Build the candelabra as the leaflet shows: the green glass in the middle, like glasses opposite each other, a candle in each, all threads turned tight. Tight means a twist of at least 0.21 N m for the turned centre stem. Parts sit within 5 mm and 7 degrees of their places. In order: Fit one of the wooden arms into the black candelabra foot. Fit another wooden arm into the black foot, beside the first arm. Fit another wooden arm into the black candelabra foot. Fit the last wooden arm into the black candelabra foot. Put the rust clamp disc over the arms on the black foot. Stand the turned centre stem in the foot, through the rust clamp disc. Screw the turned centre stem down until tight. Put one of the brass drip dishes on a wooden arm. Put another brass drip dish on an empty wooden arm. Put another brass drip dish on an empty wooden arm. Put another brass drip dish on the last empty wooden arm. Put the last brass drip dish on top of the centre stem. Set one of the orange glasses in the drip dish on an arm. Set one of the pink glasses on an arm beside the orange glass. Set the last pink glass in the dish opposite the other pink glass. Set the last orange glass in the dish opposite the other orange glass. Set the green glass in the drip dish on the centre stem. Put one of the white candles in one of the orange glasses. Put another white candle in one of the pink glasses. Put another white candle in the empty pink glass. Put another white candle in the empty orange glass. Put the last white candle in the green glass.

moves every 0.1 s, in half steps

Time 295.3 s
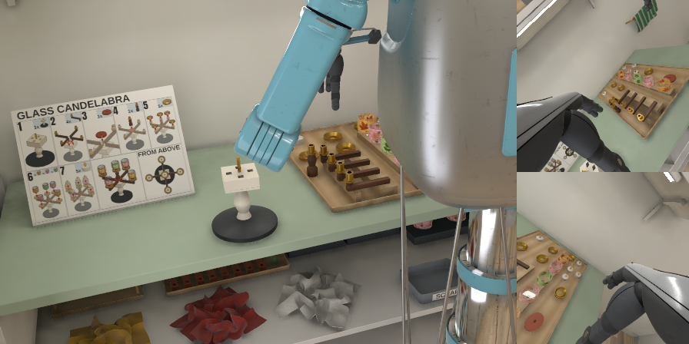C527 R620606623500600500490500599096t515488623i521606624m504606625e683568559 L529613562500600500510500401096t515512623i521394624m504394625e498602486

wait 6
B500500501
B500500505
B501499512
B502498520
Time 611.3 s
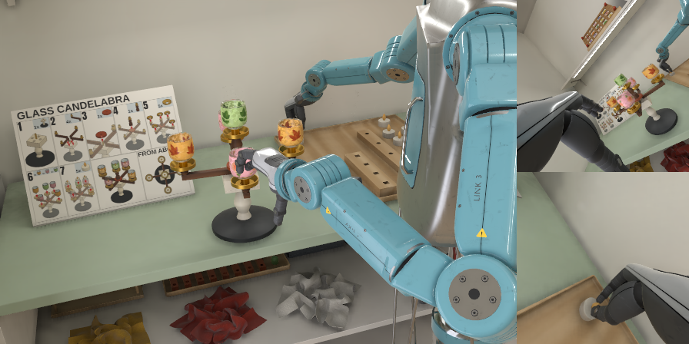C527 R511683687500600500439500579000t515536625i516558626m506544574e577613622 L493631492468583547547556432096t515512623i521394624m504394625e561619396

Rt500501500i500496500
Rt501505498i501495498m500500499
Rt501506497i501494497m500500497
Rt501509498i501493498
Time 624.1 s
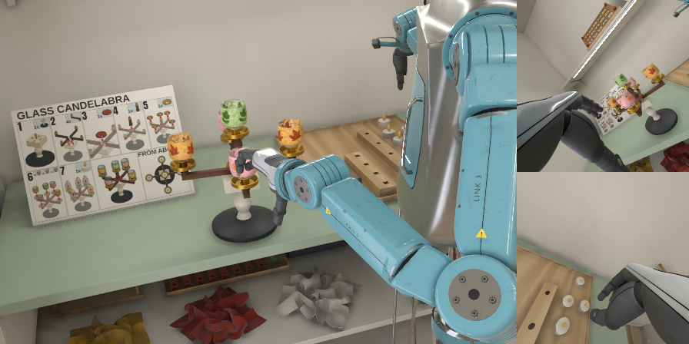C527 R586647676500600500513500599009t515530624i515564626m507544574e612632595 L493631492468583547547556432096t515512623i521394624m504394625e561620396

R500558493500468500500
R501562494500468500500
R500562496500468500500
R500560496500468500500
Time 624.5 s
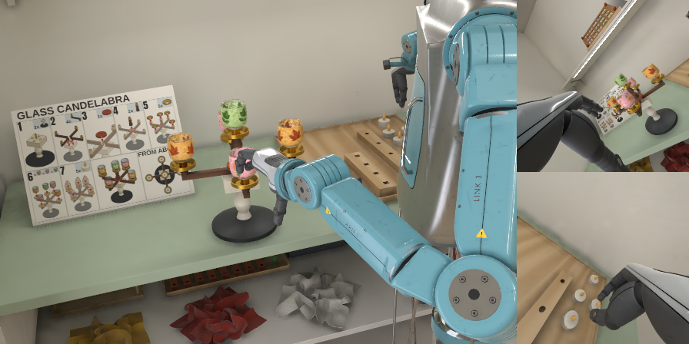C527 R586660675500600500489500599009t515530624i515564626m507544574e618633588 L493631492468583547547556432096t515512623i521394624m504394625e561620396

R501556497500470500500
R502548499501474502500
R500540500501484502500
R500534500500492500500
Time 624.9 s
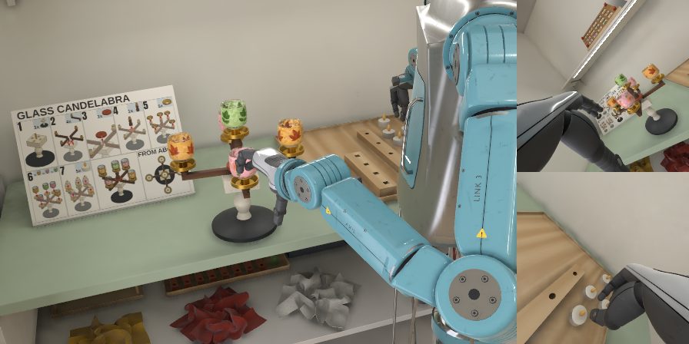C527 R586671675500600500471500596009t515530624i515564626m507544574e622632586 L493631492468583547547556432096t515512623i521394624m504394625e561620396

R499520498
hold
R500500500
hold
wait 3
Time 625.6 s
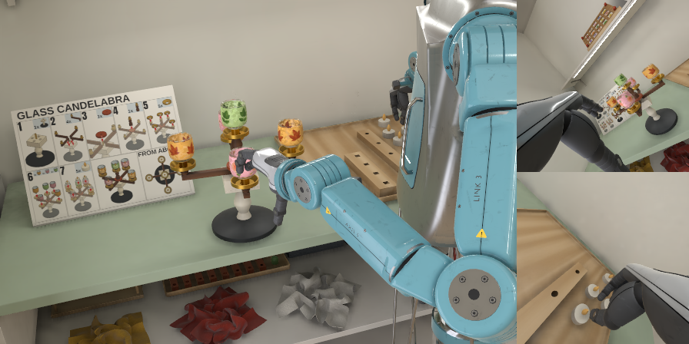C527 R586673674500600500470500595009t515530624i515564626m507544574e621632585 L493631492468583547547556432096t515512623i521394624m504394625e561620396

R500510500
R500522500
R500534500
R501540502
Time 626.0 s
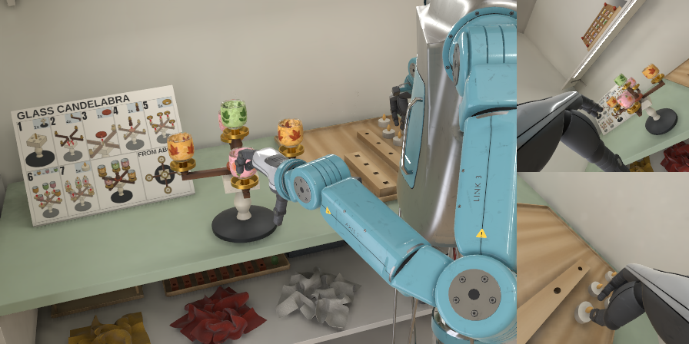C527 R586677674500600500470500595009t515530624i515564626m507544574e621632585 L493631492468583547547556432096t515512623i521394624m504394625e561620396

R500534500
R500524500t500502500i500496499
R500514500t500504500i500493499
R500506500i500494500
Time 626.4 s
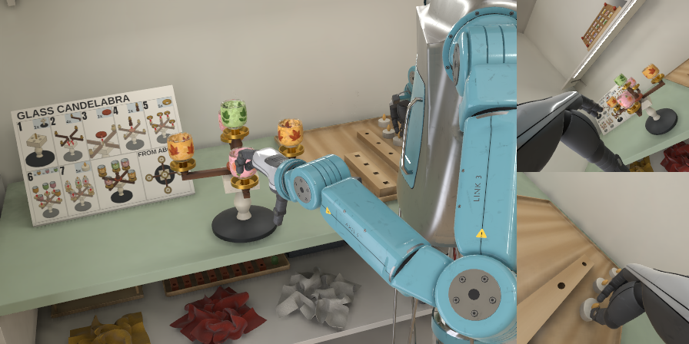C527 R586683675500600500470500595004t515532624i516559625m507544574e619633584 L493631492468583547547556432096t515512623i521394624m504394625e561620396

Rt500504500i500496500
R500500500t500504500i500495500
Ri501495500
Rt500504500
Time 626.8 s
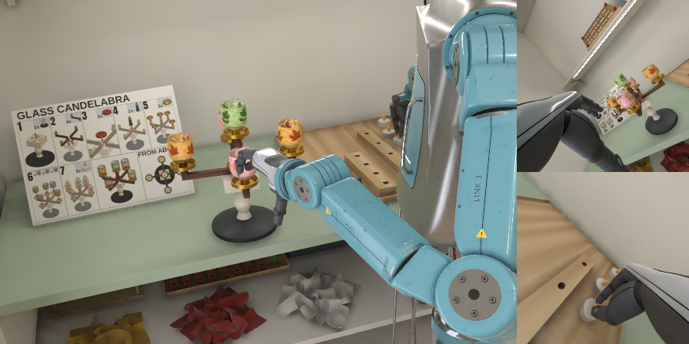C527 R586683675500600500470500595000t515535624i516556626m507544574e619633584 L493631492468583547547556432096t515512623i521394624m504394625e561620396

Rt501503499i501497498
Rt501504498i501495497m500500497
hold
Rt500506499i500494499m500500497
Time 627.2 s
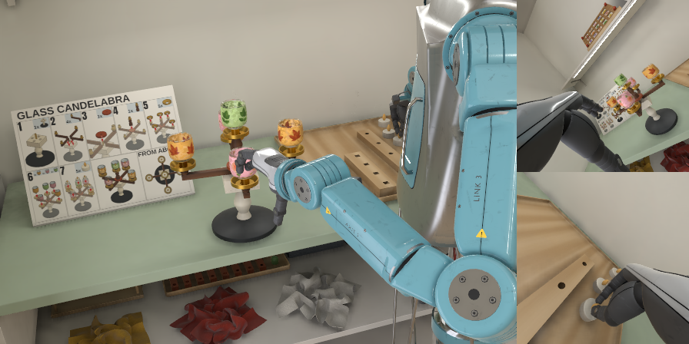C527 R586683675500600500470500595000t515536624i517555625m507544572e619633584 L493631492468583547547556432096t515512623i521394624m504394625e561620396

Rm500500497
Rm500500497
R500498500
R497484499500498500500t501506498m500500497
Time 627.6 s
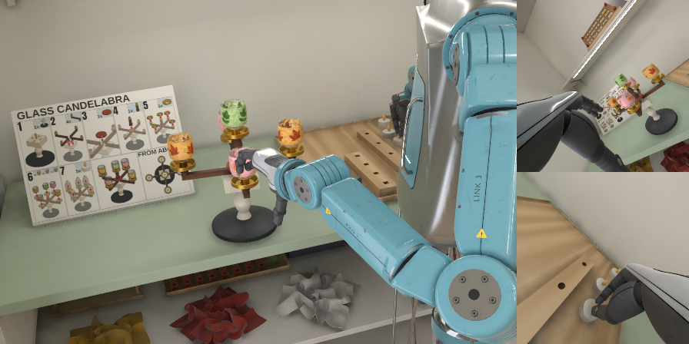C527 R586683674500600500470500595000t515536625i516555626m507544568e619633584 L493631492468583547547556432096t515512623i521394624m504394625e561620396

R489466497500496500500
R467448492500488500500
R443438484500480500500
R429432476500476500500
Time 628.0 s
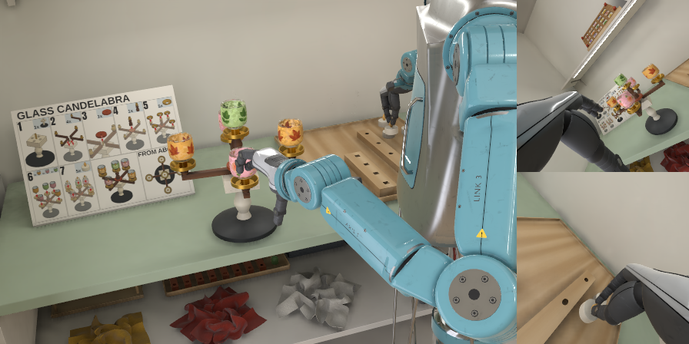C527 R578671672501600500460500592000t515536624i516555626m507544566e621632586 L493631492468583547547556432096t515512623i521394624m504394625e561620396

R421430472498476501500
R419432468498474501500
R419434466500474500500
R422434462500474500500
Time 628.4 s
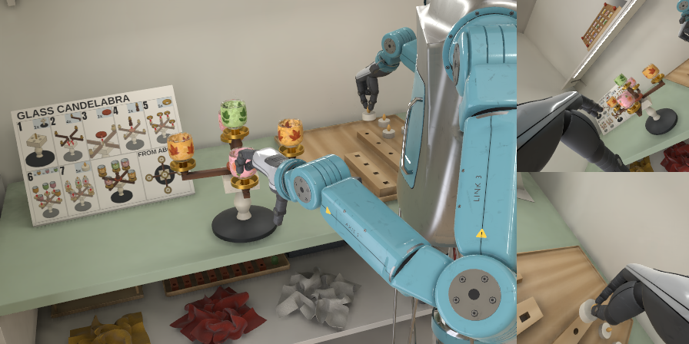C527 R562658666501600500445500584000t515536624i516555626m507544566e618631592 L493631492468583547547556432096t515512623i521394624m504394625e561620396

R422434459498474501500
R425436455498474501500
R425438452498474501500
R424438451500474500500
